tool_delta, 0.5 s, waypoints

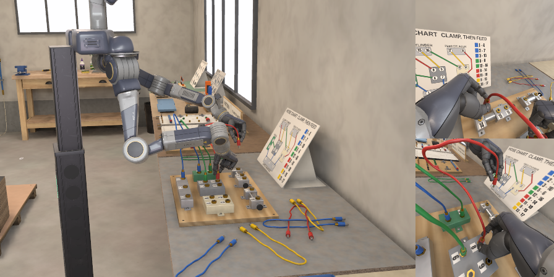R 37 578 1751, -31 92 24, 65 2 76, 8, tips 15 31 124, 16 63 126, 7 45 63, -11 43 56, -22 42 51. L 129 490 1912, 3 68 -73, -100 -1 -4, 2, tips 12 -35 124, 16 -58 126, 6 -46 62, -11 -43 55, -22 -42 50. Base. Camera 1524, 0 25 97, 100 1 0

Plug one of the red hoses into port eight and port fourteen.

R504501495498463500492t500505500i500495499m500498512r501497510l501497509 L500500500500500500498t505482494i503516494m500500500r500500500l501500500 B500500500
